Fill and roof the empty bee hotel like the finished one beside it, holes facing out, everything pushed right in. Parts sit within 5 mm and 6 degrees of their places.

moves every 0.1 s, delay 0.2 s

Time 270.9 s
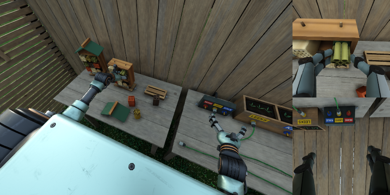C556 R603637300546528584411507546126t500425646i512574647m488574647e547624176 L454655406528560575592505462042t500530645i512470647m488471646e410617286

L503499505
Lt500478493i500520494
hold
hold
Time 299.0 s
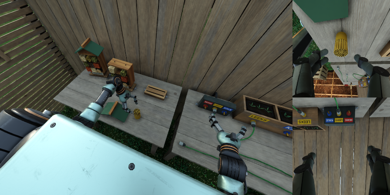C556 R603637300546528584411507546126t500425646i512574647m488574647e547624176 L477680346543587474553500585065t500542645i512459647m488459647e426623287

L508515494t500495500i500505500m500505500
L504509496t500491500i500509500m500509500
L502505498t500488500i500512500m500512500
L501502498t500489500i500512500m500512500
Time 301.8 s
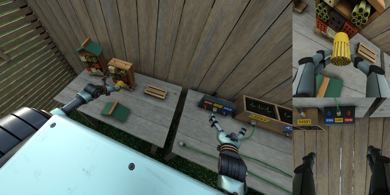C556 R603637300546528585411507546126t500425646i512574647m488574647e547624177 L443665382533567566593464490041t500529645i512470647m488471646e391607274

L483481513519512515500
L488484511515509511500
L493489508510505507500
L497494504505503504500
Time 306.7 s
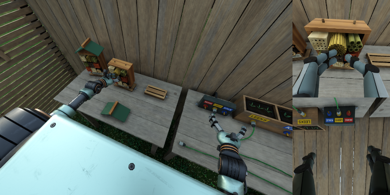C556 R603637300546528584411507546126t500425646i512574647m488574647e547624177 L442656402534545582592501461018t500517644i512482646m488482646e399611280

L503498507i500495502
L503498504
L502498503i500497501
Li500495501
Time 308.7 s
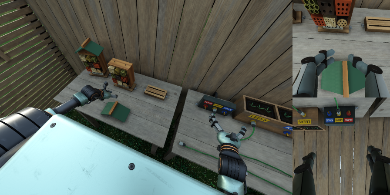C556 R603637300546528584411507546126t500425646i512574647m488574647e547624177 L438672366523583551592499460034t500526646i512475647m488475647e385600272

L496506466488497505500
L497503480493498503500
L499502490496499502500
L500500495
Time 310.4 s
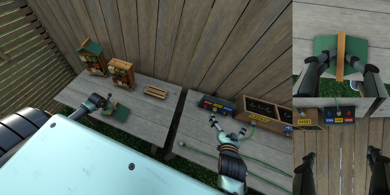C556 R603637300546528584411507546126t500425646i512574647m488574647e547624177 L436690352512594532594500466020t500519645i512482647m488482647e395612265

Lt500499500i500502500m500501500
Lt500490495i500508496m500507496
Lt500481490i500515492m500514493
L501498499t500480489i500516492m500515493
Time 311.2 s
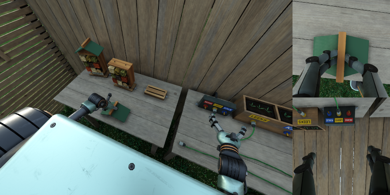C556 R603637300546528584411507546126t500425646i512574647m488574647e547624177 L436690352512594532594500466012t500514644i512485646m488485645e395612265

L501457525499495498500
L501454535499495498500
L500453538
L500450538501501500500
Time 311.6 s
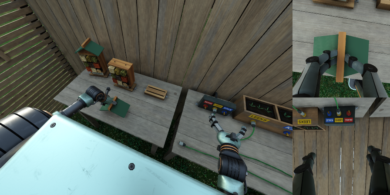C556 R603637300546527584411507546126t500425646i512574647m488574647e547624177 L437677358512594532595498470012t500514644i512485646m488485646e391606272

L499449534502505502500
L498446531503508504500
L498445529504511505500
L498446528505512504500
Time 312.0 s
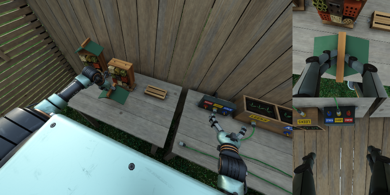C556 R603637300546528584411507546126t500425646i512574647m488574647e547624176 L436657375512594532595498469012t500514644i512485646m488485646e391601286

L499446530506510503500
L500450532506507501500
L505458534505502498500
L509465535505498496500
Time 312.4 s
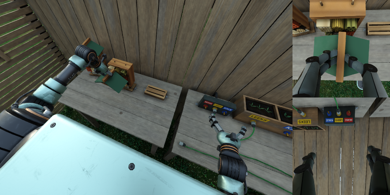C556 R603637300546528584411507546126t500425646i512574647m488574647e547624176 L435634388512592536589506454012t500514644i512485646m488485646e393595297

L512474537505496495500
L512481539504494496500
L512488538502492496500
L512493534500491497500
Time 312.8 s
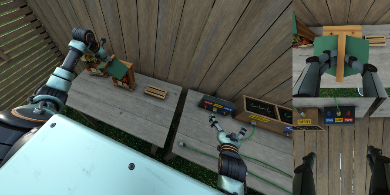C556 R603637300546528584411507546126t500425646i512574647m488574647e547624176 L438620405517589542589505455012t500514644i512485646m488485646e406596309

L511496526496491497500
L511498519494492497500
L511498513494497500500
L511498510494502503500
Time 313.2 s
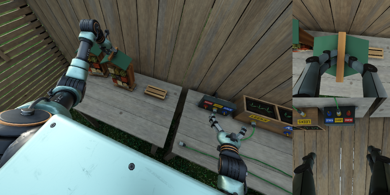C556 R603637300546528584411507546126t500425646i512574647m488574647e547624176 L443617420517589542594499466012t500514644i512485646m488485646e423593321

L509498507496505504500
L508498504497507504500
L506498500499505503500
L503497498500503501500
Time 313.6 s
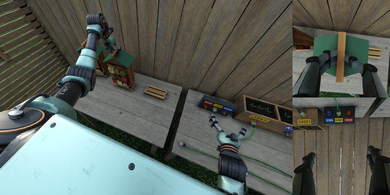C556 R603637299546528584411507546126t500425646i512574647m488574647e547624176 L447618425515593534594498465012t500514644i512485646m488485646e434585329

hold
hold
L500497498
hold
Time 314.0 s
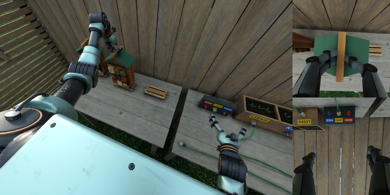C556 R603637299546528584411507546126t500425646i512574647m488574647e547624176 L449618426514594531592499460012t500514644i512485646m488485646e437582330

L501498498500500501500
L501500497501499502500
L501503496501498502500
L501505496
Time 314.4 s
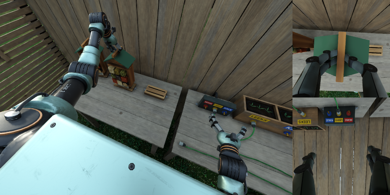C556 R603637299546528584411507546126t500425646i512574647m488574647e547624176 L449618426514594531592500460012t500514644i512485646m488485646e437582330

L501505497
L501505497
L501504498
L500504498
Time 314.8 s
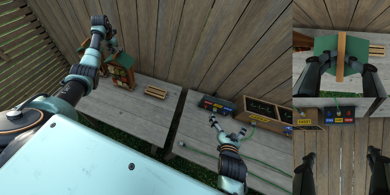C556 R603637299546528584411507546126t500425646i512574647m488574647e547624176 L449621426512594532592502462012t500514644i512485646m488485646e437585329

L500503497501500501500
L500501497
L501499498500500500500
hold
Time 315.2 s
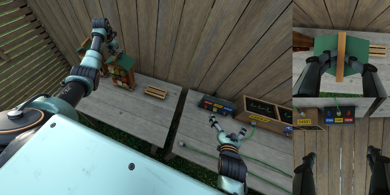C556 R603637299546528584411507546126t500425646i512574647m488574647e547624176 L449624426511594533592502462012t500514644i512485646m488485646e437586328

hold
L501500498t500485493i500514495m500513495
L501500498499500501500t500495498i500505499m500504499
Lt500501500i500499500m500499500
Lt500502500i500498500m500498500
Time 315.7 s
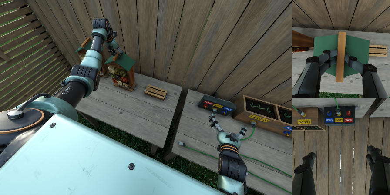C556 R603637300546528584411507546126t500425646i512574647m488574647e547624176 L449625426511594533592502462012t500514644i512485646m488485646e437586329

Lt500503500i500497500m500497500
L500499498t500504500i500496500m500496500
L500493498
L500486498501500499500t500504500i500497500m500497500
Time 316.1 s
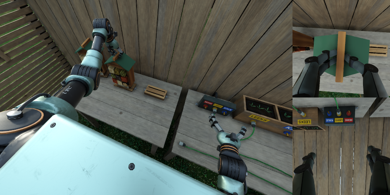C556 R603637300546528584411507546126t500425646i512574647m488574647e547624176 L449625426511594532592503462017t500516644i512482647m488482646e438585329

L499478498t500506501i500496500m500496500
L498472496t500506501i500496500
L495470489501499498500m500497500
L492473481500499496500t500504500i500496500m500496500
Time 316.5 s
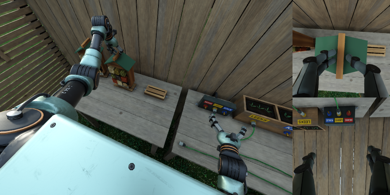C556 R603637300546528584411507546126t500425646i512574647m488574647e547624176 L449620426511594532592502461026t500521645i512478647m488478646e437584330

L488477474500499497500t500512500i500489500m500489500
L487479471t500519500i500481500m500481500
L487482468499500500500t500521500i500479500m500479500
L489483468499501501500t500515500
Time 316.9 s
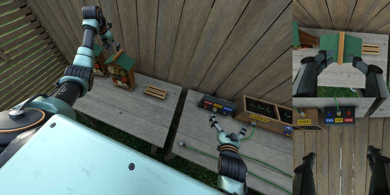C556 R603637300546528584411507546126t500425646i512574647m488574647e547624176 L445609419514593533593499463038t500528645i512473647m488473647e430586327

L491485472499501502500
L494488478500501503500
L496492486
L498496492
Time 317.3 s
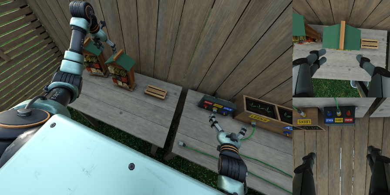C556 R603637300546528585411507546126t500425646i512574647m488574647e547624176 L440602407513594533593500462077t500548646i512453647m488453647e418589322

hold
hold
hold
L501498498
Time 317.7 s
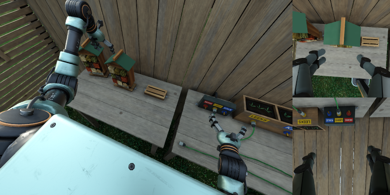C556 R603637300546528584411507546126t500425646i512574647m488574647e547624176 L439600403511594533592502462079t500549645i512452647m488452647e415589320

hold
hold
hold
hold
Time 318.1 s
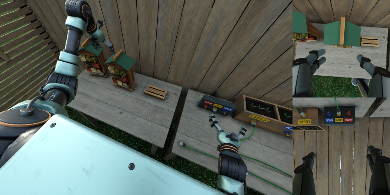C556 R603637300546528584411507546126t500425646i512574647m488574647e547624176 L439600403512594533592502462079t500549645i512452647m488452647e415589320

hold
hold
hold
hold
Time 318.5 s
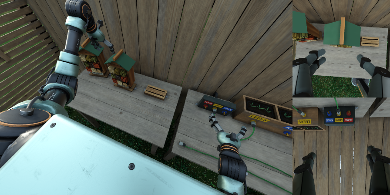C556 R603637300546528584411507546126t500425646i512574647m488574647e547624176 L439600403512594533592502462079t500549645i512452647m488452647e415589320

done
